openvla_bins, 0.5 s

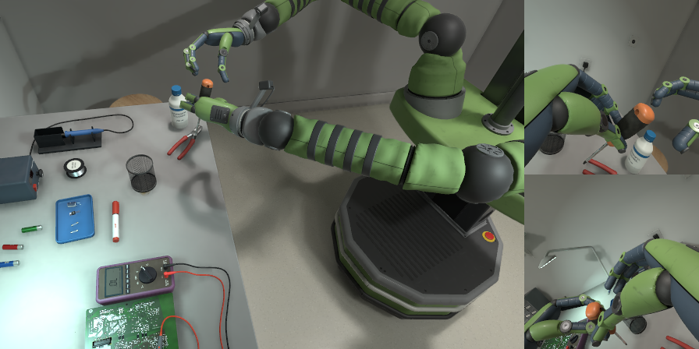R -124 -248 936, -15 92 -36, -96 -23 -18, 58, tips 15 4 146, 23 77 143, 6 78 143. L -139 -170 933, -33 -25 91, 93 10 36, 16, tips 15 -26 147, 23 -59 144, 7 -56 144. Camera 835, 8 -64 -76

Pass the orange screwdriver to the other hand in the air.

123 148 121 129 128 129 101 128 132 128 128 125 128 128 125 128 128 128 128 128 128 128 4 128 128 128 128 128 128 128 128 128
